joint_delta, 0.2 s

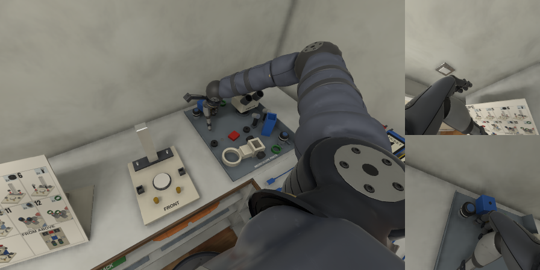R joints 88 62 -123 85 63 -44 74, 544 -447 33, -18 12 -98, 83 -52 -21, 69, tips 15 -11 123, 15 104 124, 6 44 75, -10 41 66, -21 39 60. L joints 103 47 -70 104 75 -96 54, 550 200 443, 0 0 -100, -100 0 0, 96, tips 15 12 123, 21 -106 124, 4 -106 125, -13 -107 122, -28 -104 102. Torso joints 738. Base. Head -40 50. Camera 109 -50 644, 49 -41 -77, -64 -76 0

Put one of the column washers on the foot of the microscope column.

R475519529517476492505499t500500500m500500500r500500500l500500500 L499500500501499500501500 T501 B500500500 E500499
